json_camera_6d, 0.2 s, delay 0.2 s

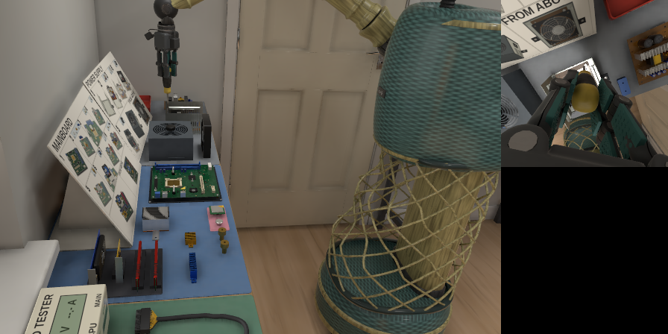R -317 -364 1605, -7 89 45, 50 -36 79, 28. Base. Camera 638, 7 -89 -45
{"arm": {"position": [-0.317, -0.364, 1.605], "rotation": [-0.863, -0.282, 0.420, 0.501, -0.362, 0.786], "gripper": 0.028}, "base": [0.000, 0.000, 0.000]}

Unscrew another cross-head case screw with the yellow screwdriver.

{"arm": {"position": [-0.316, -0.367, 1.606], "rotation": [-0.128, -0.459, 0.879, 0.989, 0.002, 0.145], "gripper": 0.000}, "base": [0.000, 0.000, 0.000]}
